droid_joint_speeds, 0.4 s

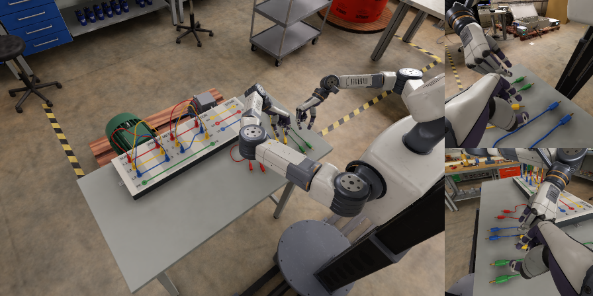R joints 69 52 -83 105 121 -51 -10, 432 -81 98, -53 36 -76, 55 83 1, 13, tips 14 27 125, 15 67 126, 6 43 74, -10 40 66, -21 39 59. L joints 79 14 -94 60 133 -93 -56, 471 21 83, -56 22 -80, 37 93 0, 13, tips 15 -27 124, 15 -67 125, 7 -44 75, -10 -40 66, -21 -39 60. Torso joints 706. Base. Camera 6 720 1043, 47 -36 -81, -59 -81 2

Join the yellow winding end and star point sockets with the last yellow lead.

[-0.01, 0.01, 0.01, -0.01, 0.02, -0.01, -0.03, 0.87, 0.000, 0.000, 0.000, 0.000, 0.000, 0.000, 0.000, 0.000, 0.000, 0.000, 0.000, 0.000, 0.000, 0.000, 0.000, 0.00, -0.03, 0.00, -0.03, 0.00, 0.00, 0.01, 0.86, 0.000, 0.000, 0.000, 0.000, 0.000, 0.000, 0.000, 0.000, 0.000, 0.000, 0.000, 0.000, 0.000, 0.000, 0.000, 0.000, 0.001, 0.002, 0.001]
